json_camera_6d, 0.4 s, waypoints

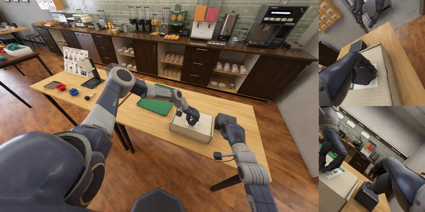R 339 120 574, 10 0 99, 10 -99 -1, 16, tips 15 31 124, 21 62 126, 4 63 125, -12 63 122, -27 65 109. L 210 117 692, 8 77 64, -99 -3 17, 0, tips 15 -41 124, 22 -51 126, 4 -49 124, -12 -51 122, -28 -53 109. Base. Camera 680, 0 -70 -71
{"right": {"position": [0.339, 0.120, 0.574], "rotation": [-0.989, -0.101, 0.104, 0.101, -0.995, -0.011], "gripper": 0.016, "thumb": [0.015, 0.031, 0.124], "index": [0.021, 0.062, 0.126], "middle": [0.004, 0.063, 0.125], "ring": [-0.012, 0.063, 0.122], "little": [-0.027, 0.065, 0.109]}, "left": {"position": [0.210, 0.117, 0.692], "rotation": [-0.149, 0.641, -0.753, -0.986, -0.034, 0.165], "gripper": 0.000, "thumb": [0.015, -0.041, 0.124], "index": [0.022, -0.051, 0.126], "middle": [0.004, -0.049, 0.124], "ring": [-0.012, -0.051, 0.122], "little": [-0.028, -0.053, 0.109]}, "base": [0.000, 0.000, 0.000]}

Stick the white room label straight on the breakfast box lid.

{"right": {"position": [0.338, 0.119, 0.575], "rotation": [-0.989, -0.101, 0.104, 0.100, -0.995, -0.011], "gripper": 0.023, "thumb": [0.015, 0.025, 0.124], "index": [0.021, 0.069, 0.126], "middle": [0.004, 0.069, 0.125], "ring": [-0.012, 0.069, 0.122], "little": [-0.027, 0.071, 0.109]}, "left": {"position": [0.206, 0.102, 0.682], "rotation": [-0.144, 0.641, -0.754, -0.986, -0.028, 0.165], "gripper": 0.000, "thumb": [0.015, -0.042, 0.123], "index": [0.021, -0.050, 0.125], "middle": [0.004, -0.051, 0.125], "ring": [-0.012, -0.053, 0.122], "little": [-0.028, -0.054, 0.109]}, "base": [0.000, 0.000, 0.000]}
